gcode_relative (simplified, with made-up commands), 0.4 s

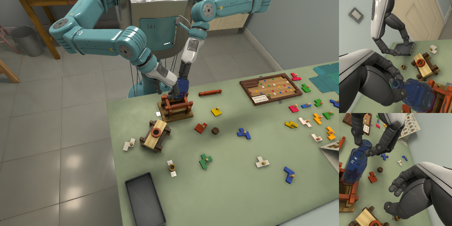R 575 -91 269, 0 1 -100, 52 86 0, 22, tips 15 29 124, 24 66 125, 6 67 125. L 504 9 280, 6 -3 -100, -87 49 -7, 15, tips 15 -29 124, 23 -59 125, 6 -59 125. Base. Camera 942 -229 761, -48 23 -85, 28 95 10

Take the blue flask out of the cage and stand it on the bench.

T1 G91 G1 X-29.6 Y20.7 Z7.9 A0.0 B0.0 C11.5 S25.5
T1 M100 (thumb) 0.1 -6.9 1.3
T1 M100 (index) -0.1 2.9 1.6
T1 M100 (middle) 0.0 2.0 1.6
T2 G91 G1 X-6.8 Y35.9 Z22.8 A0.0 B0.1 C-9.9 S0.6
